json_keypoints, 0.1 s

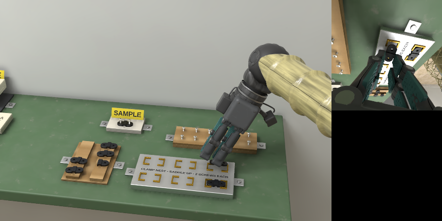R 856 -92 852, -31 37 -88, -94 -27 22, 17. Camera -5 -358 1533, 77 34 -54, 41 -91 0
{"arm": {"points": [893.0, -135.9, 956.9, 873.6, -86.9, 847.5, 838.5, -97.0, 855.6]}}

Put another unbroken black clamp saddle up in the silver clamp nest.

{"arm": {"points": [891.9, -135.0, 954.6, 869.8, -86.7, 845.8, 840.2, -95.3, 852.6]}}
